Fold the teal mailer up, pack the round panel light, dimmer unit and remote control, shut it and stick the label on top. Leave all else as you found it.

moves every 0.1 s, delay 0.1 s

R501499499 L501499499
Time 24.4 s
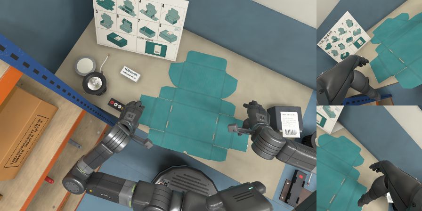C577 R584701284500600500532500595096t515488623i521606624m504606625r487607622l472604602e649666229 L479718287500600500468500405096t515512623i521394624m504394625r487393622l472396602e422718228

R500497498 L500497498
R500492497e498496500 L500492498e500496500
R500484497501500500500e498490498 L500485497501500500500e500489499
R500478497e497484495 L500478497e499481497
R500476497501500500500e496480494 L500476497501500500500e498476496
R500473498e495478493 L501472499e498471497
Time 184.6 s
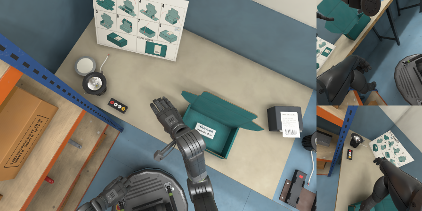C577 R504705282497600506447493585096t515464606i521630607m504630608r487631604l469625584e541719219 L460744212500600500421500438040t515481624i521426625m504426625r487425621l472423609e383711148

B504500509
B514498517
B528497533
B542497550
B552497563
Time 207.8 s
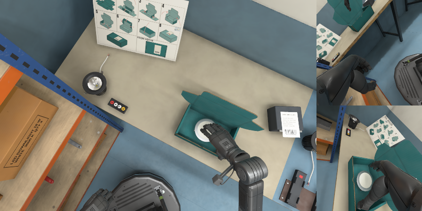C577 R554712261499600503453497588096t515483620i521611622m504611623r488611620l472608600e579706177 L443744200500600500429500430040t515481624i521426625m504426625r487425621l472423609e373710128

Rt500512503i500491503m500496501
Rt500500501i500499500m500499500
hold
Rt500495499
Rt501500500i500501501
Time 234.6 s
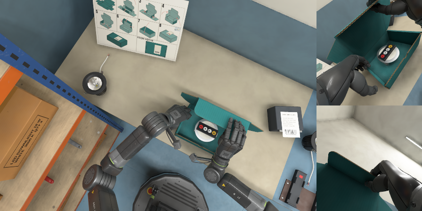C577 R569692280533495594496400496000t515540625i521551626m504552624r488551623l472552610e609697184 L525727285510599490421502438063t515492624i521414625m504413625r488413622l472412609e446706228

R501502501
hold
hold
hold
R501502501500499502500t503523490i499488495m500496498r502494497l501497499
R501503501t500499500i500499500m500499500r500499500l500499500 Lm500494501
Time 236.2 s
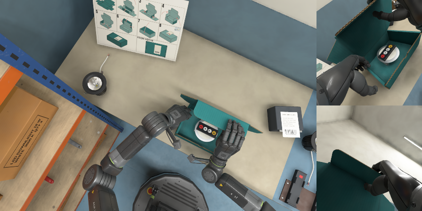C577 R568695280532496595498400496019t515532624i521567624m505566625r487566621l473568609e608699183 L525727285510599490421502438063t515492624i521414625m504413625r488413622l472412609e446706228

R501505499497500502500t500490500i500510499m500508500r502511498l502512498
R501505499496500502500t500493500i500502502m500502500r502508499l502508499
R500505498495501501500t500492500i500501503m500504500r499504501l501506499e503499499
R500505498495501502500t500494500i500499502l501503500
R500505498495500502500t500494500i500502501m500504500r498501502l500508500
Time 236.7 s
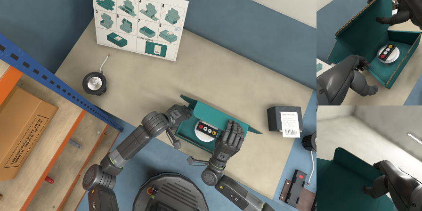C577 R567697279532503595501400503039t515522624i521576625m504576625r489577620l475581606e609699182 L525727285510599490421502438063t515492624i521414625m504414626r488413622l472412609e446706228

R500506498495500502500l501504501 Lm499494501
R500507498494500502500t500495500i500503500m500505500r500503500l500504501
R500508497493500502500t500496500r500502500l501502501
R501509497491500503500t500495500i500502500m500505500r500504500l500503500
R501510497490500503500t500496500i500501500m500504500r500503500l500503500
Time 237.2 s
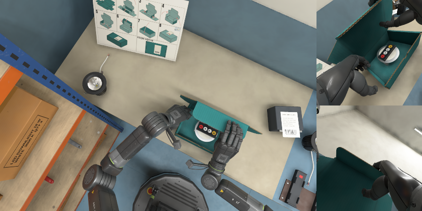C577 R567700277532512594504401512053t515515624i521583625m504583625r488582622l474588608e610700181 L525727285510599490421502438063t515492624i521414625m504414626r488413622l472412609e446706228

R501511498488500504500t500495500i500501500m500504500r500503499l499505500
R501513498487500505500t500495500i500499500m501503500r500502499l498501501
R502514499484501506500l498498502 Lm500495501
R502514499484501505500m501498500
R500504495492500503500i500492501m500495500r500495501l500498501e504499498
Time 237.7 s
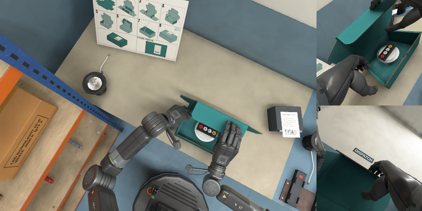C577 R566704275530535589512406533070t515508624i521593625m504594625r487592621l472590609e612701178 L525727285510599490421502438064t515492624i521414625m504413625r488413622l472412609e446706228

R498494489500499500500i500491500m500492500r500494501
R499486482501499500500i500490500m500490500r500494501
R500482476497499501500i500491500m500492500r500495500
R501479472494499502500
R501479471493499502500m500499500r500501500e515495491
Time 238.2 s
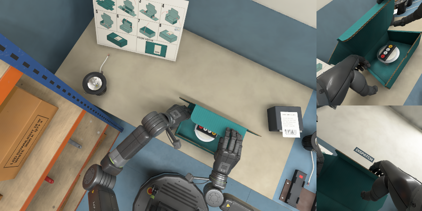C577 R564699267528539587512408537062t515508624i521585625m504586625r488585622l472589609e616701175 L525727285510599490421502438063t515492624i521414625m504414625r488413622l472412609e446706228

R501481474494499502500e513494494
R501484478495499501500m500502500
R501490487497499501500i500503500
Ri500504500 Lm499495501
Ri500504500
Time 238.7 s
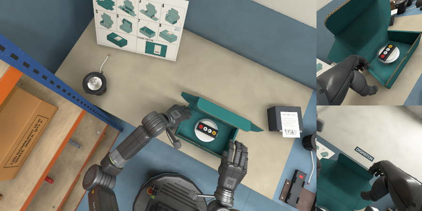C577 R564692256525547584514412545062t515508624i521583625m504586625r487587622l472589609e621699172 L525727285510599490421502438063t515492624i521414625m504414625r488413622l472412609e446706228

hold
Ri500501500
R501499500
R503499500500500501500t500501500i500499500m500498500r500498500l500499500 L499503499498500501500t500499500i500501500m500496501r500502500l500501500
R514499502496498507500t500505500i500497500m500499500l500498500 L492495500496498497500m500497501
R526499503493496515500t500503500m500498500l500500499 L484486502493495493500t500496501i500504501m500501501r500503500l500503500
R536497503490494521500t500505500i500497500r500497500l500497500 L477474504491493490500t500495500i500502500m500502499r500503500l500503500
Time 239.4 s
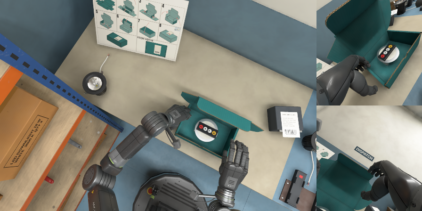C577 R566692257523550584516413547061t515509624i521585625m504585625r488586622l473587610e623699171 L524726285511599489422501438064t515492624i521415625m504411626r488415622l472412609e445706228

R540498502489493523500t501513499i500493500m500495500r500495500l500495500e537477473 L475468504490492488500t501487500i500506500m500505499r500505500l500505500
R543497503488492524500t500503500i500496500e539470470 L475467509489491486500t500499500i500502500m500502500r500502500l500501500
R543498504488492525500t500503500i500495500m500495500r500495500l500495500e536468469 L479470514488491485500t500497500i500505500m500505500r500505500l500505500
R542498504488492525500m500495500r500496500l500497500e532468469 L486474522489491486500m500505500
R542500504488493525500t500506500i500497500m500499500r500495500l500495500e528467470 L492477528489491486500t500496500i500505500m500505500r500505500
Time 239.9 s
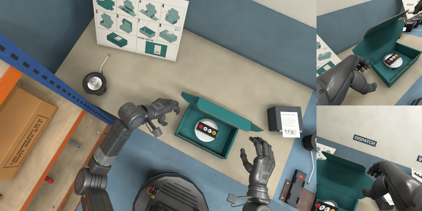C577 R584692258490567573539435565047t515517624i521578625m504580625r488580622l473582609e640687157 L513712289534591475432506427052t515485624i521420625m504416625r488419622l473417609e438703227

R542500504488493525500t500501500m500499500r500498500l500499500 L497478534489491486500i500504500m500505500r500504500l500503500
R541500505487492525500t500504500i500495500m500495500r500495500l500496500 L499479537489491486500t500496500i500505500m500505500r500505500l500505500
R540502508488492524500m500495500l500496500 L500481538490491486500t500496500i500504500m500505500r500504500
R537503510488493523500t500503500i500495500r500495500e513460496 L500482537490491486500t500496500i500505500m500505500r500505500l500504500
R527504510491495519500t500504500i500497500m500495500r500496500l500496500e509462505 L502486528492493489500t500496500m500505500l500504500
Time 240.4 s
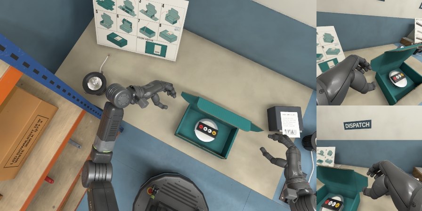C577 R603693261452569554550471581038t515521624i521573625m504575625r488574622l472576609e651670145 L512701305559573466446505416039t515480624i521427625m504424625r488427622l473425609e445699235

R517503509494496514500t500505499i500497500m500499500 L503491518495495493500t500497500m500505500l500503500
R510505508495497510500t501515496i499492498m500496499 L505495511496496495500t500492498i500504499m500502499
R508505508495497509500t500499500i499500500m499500500 L505495510497496495500t500499500i500501500m500501500
R507505508496498508500t500506499i500496499m500497499 L505497510497497495500t500496500i500503500m500501500
R498508510497499506500t499493502i501504501m500500501 L511502504498498497500t500503501i500498501
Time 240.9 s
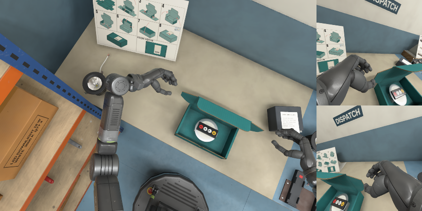C577 R611695266432560543548493587022t516531622i520565624m504570625r488570622l472572609e654655149 L514696316572560465454503411027t515473623i521433625m504430625r488430622l473428609e451697240

R487512511t500501500i501500500 L518509495
R486510508t500495501i500503501m500500501 L515508492i500498500
R493504503500500500500 L507504495
hold
L500499499
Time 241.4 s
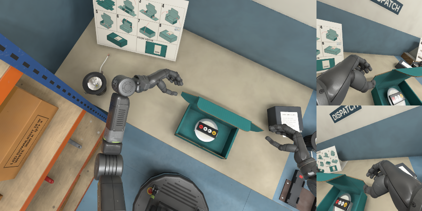C577 R608699270429557540548498588029t515526624i521569625m504570625r488570622l472572609e652656155 L520699316574558465456502410030t515476624i521431625m504431625r488430622l473428609e454699240

hold
hold
Re499509499
Re498520496
Re497525494
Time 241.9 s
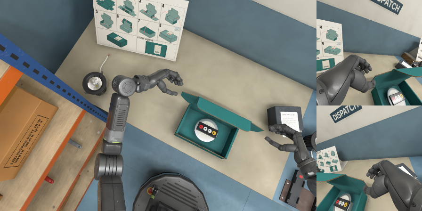C577 R608699270429557540548498588030t515525624i521569625m504570625r488570622l472572609e652657155 L520699316574558465456502410030t515476624i521431625m504431625r488430622l473428609e455698240

Re496525495
Re495524496
Re494525496
Re493525497
Re491525498
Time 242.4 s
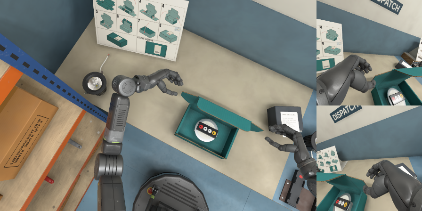C577 R608699270429557540548498588030t515525624i521569625m504570625r488570622l472572609e650669152 L520699316574558465456502410030t515476624i521431625m504431625r488430622l473428609e455699240

Re490526498
Re488526499
Re490522500
hold
hold
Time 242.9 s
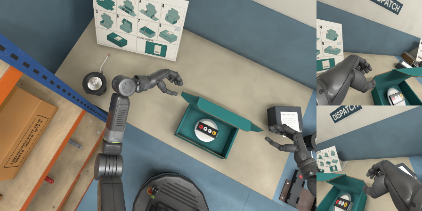C577 R608699270429557540548498588030t515525624i521569625m504570625r488570622l472572609e645681151 L520699316574558465456503410030t515476624i521431625m504431625r488430622l473428609e455698240

hold
hold
R492503503t500502500i500498500m500498500r500498500l500498500 L508503495t500498500i500502500m500502500r500502500l500502500
R484508508t500503500r500496500l500495500 L516507491t500495499m500501500r500505500l500505500
R478512511500499500500t500501501i500498500m500498500r500498500l500498500 L523512488t500498500m500502500r500502500l500502500
R477512512t500504500i500495500m500495500r500496500l500495500 L523511488t500496500i500505500m500505500r500504500l500504500
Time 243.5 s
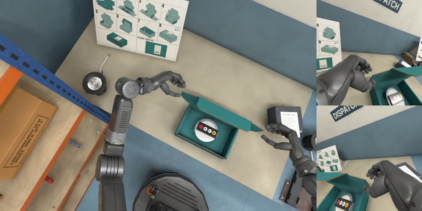C577 R604701272428557540548498588026t515527624i521567625m504568625r488567622l472569609e643683153 L524701314574558465456503410026t515473624i521432625m504432625r488433622l473431609e456700239

R480510510t500501500i500499500m500499500l500497500 L521511489t500497500i500502500m500501500r500503500
R484507508t500508498i500495499m500497499 L516507492500499499500t500499500m500501500
R492503504t500501500i500499500m500498500 L508504495t500497500i500502500m500501500
Rt500504499i500497499 L503500497t501490497i500507498m500504499
R500499499t501509497i500494498m500497499 Lt500499500i500501500m500501500
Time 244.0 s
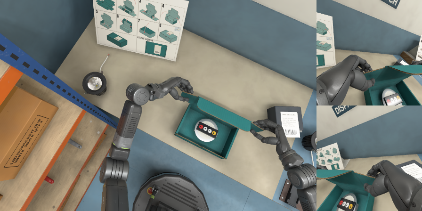C577 R597706276428557540547498588018t515531624i521563625m504564625r488564622l472566609e639688159 L532706310575557466457503410019t515470624i521436625m504435625r488436622l473434609e459704236

Rt500500501i500499500m500498500r500497500l500497500 Lt500494498i500503499m500502499r500505500l500505500
Rt499500501i500498501m500495500r500495500l500494500 Lt499504502i500499501m500501501r500503500l500502500
Rt499498502r500495500 Lt499500501i500503500m500504500r500505500l500505500
Rt500502500i500497500m500495500r500495500l500494500 Lt499500502i500502501m500504501r500506500l500505500
Rt500504500i500495500m500495500r500495500l501494500 Lt500497500i500504500m500505500
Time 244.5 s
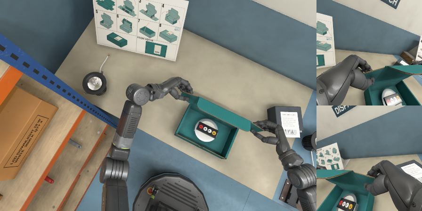C577 R597706276428557540547498588012t515533624i521560625m504559625r488560622l472561609e639688159 L532705310575557466457503410013t515467624i521439625m504438625r488440622l473437609e459704236

Rt500504500i500495500m500495500r500495500l501494500 Lt500495500i500504500m500505500r500506500l500506500
Ri500496500m500495500r500494500l501495500 Lt500494500i500505500m500505500r500505500l500506500
Rt500504500i500495500m500495500 Li500504500m500505500
Rt500504500i500495500m499500500 Lt500501500i500505500m500505500r500501499
Rt500504499i500498499m500499499l500497500 Lt501495498i500502499m500501499r500502499l500502500
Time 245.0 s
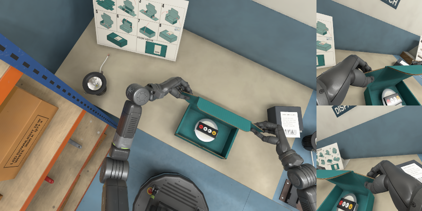C577 R597706276428557540547498588002t515537624i521554625m504553626r487553622l473553610e639688159 L532705310575557466457503410002t515463625i521445625m504445625r487447622l472446609e459704236

Rt501512495i499495497m500497497r500497499 Lt501486495i500505498m500502498r500503499l500502500
Rt502520491i499491495m501494497r500496498 Lt502477491i499508496m500503497r500502499
R499499498500501500500t502521491i499490495r501496498 Lt502476490i499510495m500505497r501504498
R499499497500505500500i500489495m500494497r501496498 L499499497500495500500t502478491i499511495r501505498
R497499495500510501500 L498499495499489500500r501504498
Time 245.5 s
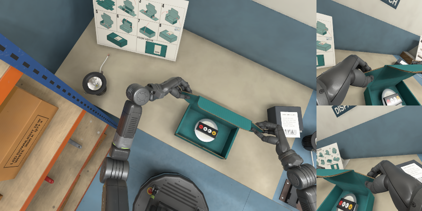C577 R597706276429557540548498588000t515540623i521553625m504553625r487551622l473550610e639688159 L532705310575557466457503410000t515460624i520447625m504447624r487448622l472448609e459704236

R495499493500516501500 L497499492499484500500
R494499492500519500500m501494498 L497499491500481500500m501505498
R494499492500521500500 L498500490500480500500
R493499493500521501500i498490496l500498499 L499500490500480500500
R493499494501521501500 L500500490499479499500
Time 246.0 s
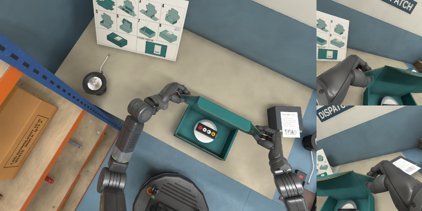C577 R595706274443557559571498571000t515540624i522552625m504552625r487552622l473551610e632699156 L531705307581557489485502401000t515460624i520447625m504447625r487447622l472448610e456711226

R492499495501521501500 L501500490499479499500l501502499
R491499495500521501500e468521509 L501500490499480499500
R491499496500521501500e468517511 L502500490499480500500
R491499496500521501500l502499500e466515513 L503501490499479500500
R490499497501521501500e464514514 L504501490499479500500e522511480
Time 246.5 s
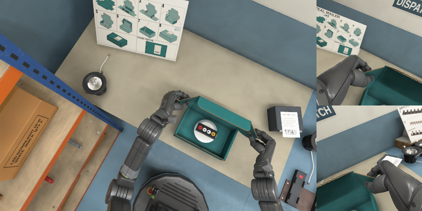C577 R593706272467557576591498541000t515539624i521552625m504552625r487552622l472550609e616710158 L531705304581556518520502402000t515460624i520447625m504447625r488447622l473449609e462719214

R489499497501521501500e464511517 L505501490499479499500e513507486
R488499498500521501500 L506501490499479499500e510504490
R487500500500521501500 L507501490499479499500e513503492
R486500501500520501500 L509501490499480500500e515502496
R485500502500518501500 L511501489500482500500e515501499
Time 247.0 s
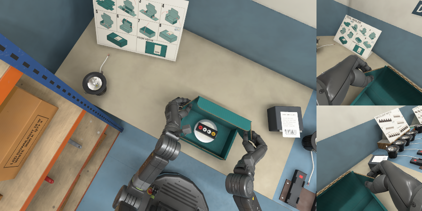C577 R589706271496556583600499506000t515539624i521552625m504552625r487551622l473550610e599715166 L532705300570556545554501416000t515460624i520447625m504447625r488448621l473449609e470723206

R484499502500514500500t502516494i499493497m500496498r500498499e476496520 L513501489500486500500t501484494i500508497m500504499r500502499e513500501
R486499501t500505498i500497499m500499499r500499500l500501500e489496512 L511500491t500495499i500503499m500501500r500501500l500499500e503499503
R490499499500499500500t500499500i500499500m500501500r500502500 L507500492499501500500t500501500i500501500m500499500r500499500e492498505
R493500498500494501500t500498500i500499499m500501500r500503501l499502500 L504501493499506500500t500502500i500500499r500497501l500497500e486498504
R494500497500493500500r500502500 L502501493499507500500t499500500i500503499m500501500r500499500l500500501
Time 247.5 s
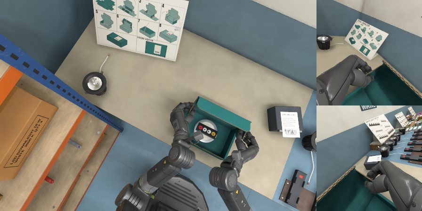C577 R584706271509556583600499490000t516539624i521556626m504553625r487550621l473550609e590714173 L535705297562555556566501425000t516460624i521444626m504446625r488449621l473449609e473723207

R494500497500493500500i500498499r500502500l500502500 L502501493500507500500t499500500i500503499m500501500r500499500l500499500
R494499498500493500500t500497500i500499499m500502500r500503500l500503500 L502500494500507500500t499502500i499501499m500498500r500497500l500498500
R494499498499492500500t499491500i500506499m500511500r500509500l500512500 L503500494500507501500t500510499i499495498m500491499r500489500l499489500
R494500497499492500500t499495500i500500498m500507499r500506500l500508500 L503500494499507501500t500504499i500502498m500497498r500496500l500494500
R494500497500491500500t500492500i501505498m500509499r500510500l500509500 L502500494499508501500t500507500i500498498m500494499r500493500l499490500
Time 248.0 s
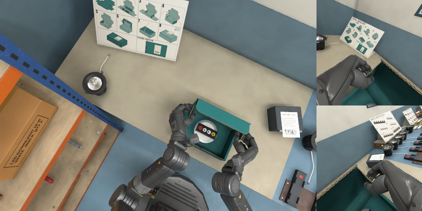C577 R582706270499556583600499502013t515533624i521563626m504560626r487558621l473558609e593715170 L535705294568555548557501418012t515466624i520437625m504440625r488441621l472442609e467723207

R495500497500491500500t500497501i501501499m500503500r500505500l500507500 L501500495500509500500i501500499m500497500r500496500l500493500
R495499498500490500500t500492501i501506499m500507501r500510500l500509500 L501500495500510500500t500509501i500493499m500491501r500490500l500491500
R496499498500490499500t500496500m500503500r500505500l500507500 L502500495500511500500t500504500i501497499m500496501r500495500
R496499498500489499500t500491500i500507499m500508500r500509500l500510500 L501500495500511501500t500508500i500494499m500493501r500492500l500491500
R497499497500489500500t500498500i500500499m500502500r500502500l500504500 L501500496500510501500t500503500i500499499m500497500r500497500l500496500
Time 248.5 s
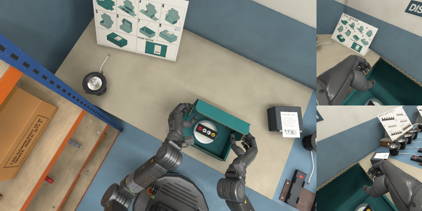C577 R579706269487556582599499517031t515525624i522574625m504568625r487569621l473569609e597716166 L535706292574556537544501410029t515474624i521427625m504432625r488432621l472432609e459721208

R497499497500489500500t500494500i500503499m500507500r500507500l500508500e516497493 L501499496500510500500t500508500i500495500m500492500r500492500l500492500
R497499497500489500500t500497500m500503500r500504500l500504500 L501499495500511500500t500503500i500499500m500495500r500497500l500497500
R496499498500486500500t500493500i500504500m500508500r500508500l500508500 L502499495500514500500t500508500i500495500m500491500r500492500l500492500
R496499498500483500500t500497500i500498501m500503500r500503500l500503500 L502499496500517500500t500504500i501500500m500497500r500497500l500496500e470483514
R496499499500481499500t500494500i500500501m500506500r500506500l500506500 L502499496500519500500t500507500i500497500m500494500r500493500l501494500e467478518
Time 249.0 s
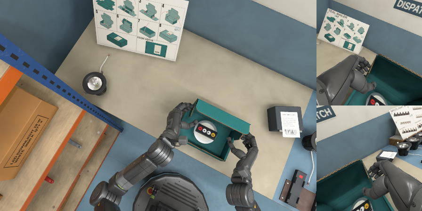C577 R577706267471556577593499536048t515517624i521584624m504577626r487578622l472580609e605715161 L536706289580556522525502403047t515482624i521416624m504422626r487424621l472422609e450717211

R496500500500480499500t500497500i500495501m500502500r500503500l500502500 L503500496500520501500t500503500i501502501m500498500r500497500l500497500e468475520
R495500502499479500500t500495500i501495501m500504500r500504500l500504500 L506500496500520501500t500505500i501502501m500496500r500495500l500495500
R496500503499481500500i501495500 L507499498500519500500i501505501m500498500l500497500
R498499503500487500500i501496500 L505498499500513500500i501504501
Li501504500
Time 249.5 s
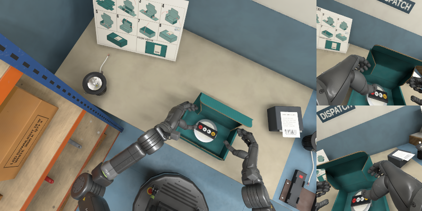C577 R574706267448557564577498564055t515512624i521582625m504582626r487582622l472585609e617710158 L537706287582557495493502400057t514488624i521415625m504418625r487417621l472415609e436706220

hold
Li500503500
R501499499i501500500
Ri501501500
R505499497499499500500 L496499501501501501500
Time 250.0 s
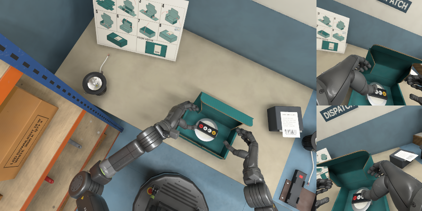C577 R574706267447557563575498566055t515511624i521580625m504582626r487582622l472585609e619709158 L537706287582557494491502400056t515489624i521418626m504418625r487417621l472415609e434704222

R513499491498497498500e517490492 L487499504501503502500
R523498488497495497500i500502500e527484487 L479499510501505504500
R530499488497494497500e531479485 L475499516500506505500
R534498494497493497500i500502500 L476498523501507505500i500499500
R536498500497494497500 L479497528501506504500
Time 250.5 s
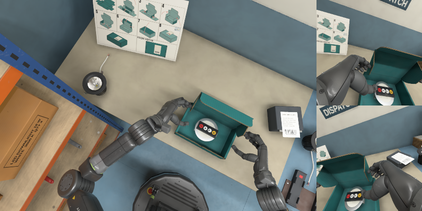C577 R581706264445560558572498570056t515511624i521582625m504582626r487583622l472585609e628703153 L530706290579560489485502401055t515489624i521419626m504418625r487417621l472415609e428697224

R537498504497494497500 L482497532501505504500
R536499505497495497500 L485498532501505504500
R532499510498495497500r500501500 L491498531501505504500i500499500
R524500519498495497500 L503500529501505504500
R515501526497496496500t500499500m500501500l500501500 L513501526501504505500t500501500i500499500m500499500r500499500l500499500
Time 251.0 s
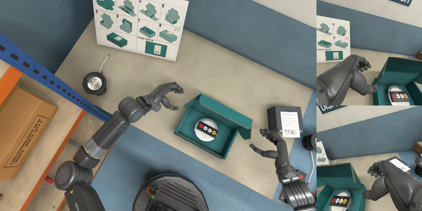C577 R600706266443566549563498577056t515511624i522583625m504582626r487583622l472585609e639692150 L521706307573566482474502403056t515489624i521418626m504418625r487417621l472415609e428689233

R508501528497497496500 L519501522501503505500
R503501520 L516500514
R500500509 L509499505501501501500
hold
R499499498500500500500
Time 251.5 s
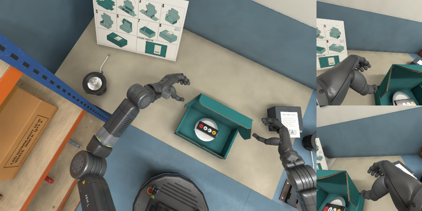C577 R603707276444570544560498580057t514511624i522583625m504583626r487583621l472586609e638689160 L528707315568570480470502405057t514489624i521417626m504417625r487416621l472414609e439689241

R500499498
hold
hold
hold
R491500502498498501500 L511501496498504502500
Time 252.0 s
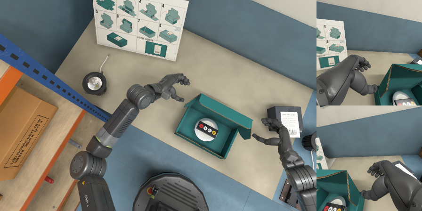C577 R603707276444570544560498580057t514511624i522583625m504583626r487583621l472586609e638689160 L528707315568570480470502405057t514489624i521417626m504417625r487416621l472414609e439689241

R483502505495496502500t501502500i499498500m500498500r500498500l500498500e496495514 L521502493496508503500t501498500i500502500m500502500r500503500l500502500
R479503506495496502500t501505500i499497500l500497500e495496516 L524502491496509502500t501495500l500503500
R482501505497497501500t500502500m500498500r500498500l500499500 L518501490497506501500t500498500m500502500r500502500l500501500
R484500502499497501500t500502500r500496500l500497500 L513500488499504501500t500498500i500501500r500503500l500504500
R485498501t501507499i500496500m500497499r500494500l500494500 L510498488500503500500t501493499i500505499m500503499r500505500l500506500
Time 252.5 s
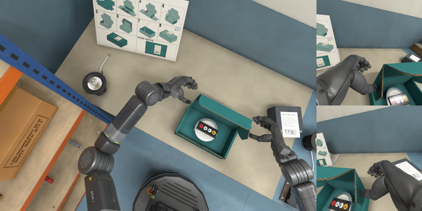C577 R595708278440571537556505583052t514514624i521580625m504581626r487581622l472584610e636688165 L536708311564571469460496408052t514486624i521419626m504419625r487419621l472416609e446689244

R487500501500498500500t502514498i500492499m500495499 L510499489500502500500t502486498i500508499m500505499r500505500
R488500502t502514498i500492499m500495499r500495500l500495500 L510500491500501500500t502486498i500508499m500505499r500505500l500504500
R490500504500499500500t502516497i500491499m500493499l500497500 L510500493500501500500t502484497i500509499m500506499r500504500l500503500
R491501504501499500500t501510499i500494500m500494500r500495500l500495500 L509500494t501490499m500506500r500505500l500505500
R492501504t501510498i500493499m500494499 L509500494500501500500t502490498i500507499m500506499r500504500
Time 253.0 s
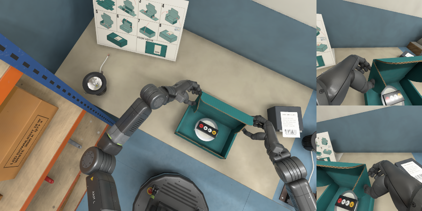C577 R589709280439571535554505584028t515530622i521570624m504574624r487574622l472576610e633688169 L540708307563571467457496410028t515470622i521429624m504425624r487426622l472424609e447690244

R492500503500499500500m500496500r500495500l501495500 L509500494t502491498i500507499m500505500r500505500l500505500
R493499502t502507498i500494499 L508499495500501500500
R494499502500499500500 L507499496t502491498i499508499m500505500r500505500l500505500
R495499503t502509498i500492499m500495500r500495500l500496500 L506499496500501500500t502491498i499508499m500505500r500504500l500504500
R495498503i500492498l500495500 L506499496r500504500l500504500
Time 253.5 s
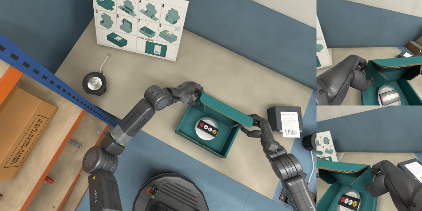C577 R586709282438571534552505585017t515536621i521566624m504569624r487569622l473570610e631689171 L544709305562571466456496410016t515464621i521434624m504432624r487433622l472431609e449691244

R495498503501499501500i500492498m500495499r500496500 L506499496500501500500t502492498i500508499m500504500r500504500l500504500
R496498502t502508498i500492498m500496499r500496500l500496500 L506499497t502492497i500508498m500505499r500504500
R496499502500498500500i500494499r500497499 L506499497500502499500t502492497r500502499l501503500
R496498502500498500500t502507498i500495499m500497500r500497499l500497500 L506499497t502491497i500506498m500504499r500503499l501503500
R496498502t502507498i500495499m500497500 L505499498500502500500t502493498r500503499
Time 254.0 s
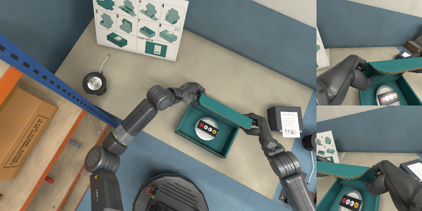C577 R584709283438571533551505586006t515541620i521560623m504563623r487563621l473564610e630689173 L546709305562571465454496411005t515459620i520440623m504438624r487437621l472436609e451691245

R496499502501498500500i500494499l500498500 L505498498500502500500t502494499i500505499r500501500l500502500
R496499503m500497500l500498500 L505499497500502500500i500505499m500502500r500501500
Rt503506499i500494499l500498500 L506499497t502494499l500501500
R497499501500499501500t503507498i500493498l500498500 L504499497i500506499m500503500l500502500
R498499499500500501500m500497499l500498500 L501499497t503493498i500507499
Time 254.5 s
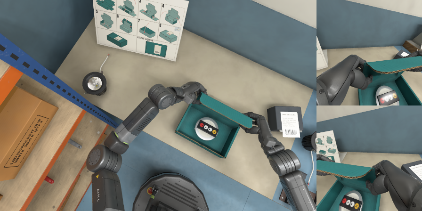C577 R584709284437571532549504587003t514542621i521559624m504560624r487561621l472561610e630688174 L547709305561571464453496412003t514458621i520441624m504439624r487439621l473439609e452691245

R498499498t503508497i500492498l500498500 L500499497500500500500t503492497l500502500
R499498497500501500500t502506498i500495499 L499499497500499500500t502494498i500506498
R500498496t501502500i500498500m500499500l500501500 L498499498t501498499i500502499m500501499l500499500
R500498496500501500500t499500500i500500499m500501500 L497499498500499500500t500499500i500500499m500500499l500499500
R502498496t500499500i500501500m500501500r500501500l500503500 L497499499500499500500t500500499i500498500m500499500r500499500l500498500
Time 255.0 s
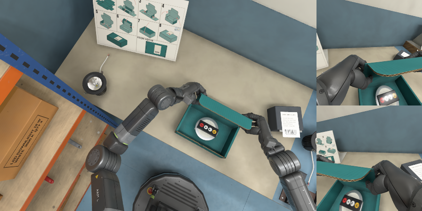C577 R584709283437571532550505587004t514541621i521559625m504560624r487561621l472559610e630689173 L546709304561571464453496412003t514459621i520441624m504440624r487439621l473440609e452691245

R503498496500502500500t500502499i500499499m500499499r500499500l501500500 L496499500500498500500i500499500r500499500l500499500
R504499496t500502499i500499499m500499499r500500499l500501500 L495499500t500499499l500499500
R504499495t500501499i500501499m500501499r500502500l500502500 L494499500t500501500i500498500m500498500r500498500l500497500
R506499494500501500500t500492500i499507500m500507500r500507500l500508500 L493498500500499500500t500508501i500492500m500493500r500493500l500491500
R506499493t501493501i499506501m500505501r500505501l500508500 L493498501t501508502i500494501m500496500r500496500l500493500
